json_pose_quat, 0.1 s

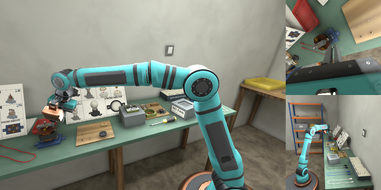R 752 544 143, 27 21 -94, -59 -74 -33, 7. Camera 63 644 521, 66 -65 -39, -69 -72 2
{"arm": {"position": [0.752, 0.544, 0.143], "rotation": [0.144, -0.927, 0.333, -0.091], "gripper": 0.007}}

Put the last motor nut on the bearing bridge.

{"arm": {"position": [0.775, 0.576, 0.162], "rotation": [0.095, -0.989, 0.036, -0.111]}}
